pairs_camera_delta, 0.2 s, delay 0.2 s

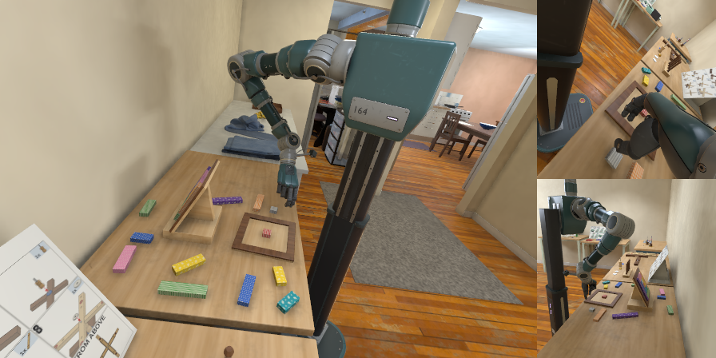R 74 81 972, -16 88 45, 11 47 -88, 41, tips 15 19 124, 24 75 125, 6 75 125, -10 40 66, -22 39 59. Base. Camera 577, 16 -88 -44

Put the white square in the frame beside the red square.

position x=-32 y=+11 z=+41 rotation rx=-2.2 ry=+13.2 rz=+7.1 grip=-1 thumb thumb_x=+0 thumb_y=+0 thumb_z=+0 index index_x=+0 index_y=+0 index_z=+0 middle middle_x=+0 middle_y=+1 middle_z=+0 ring ring_x=+0 ring_y=+0 ring_z=+0 little little_x=+0 little_y=+0 little_z=+0 | base forward=+0 left=+0 turn_left=+0.0
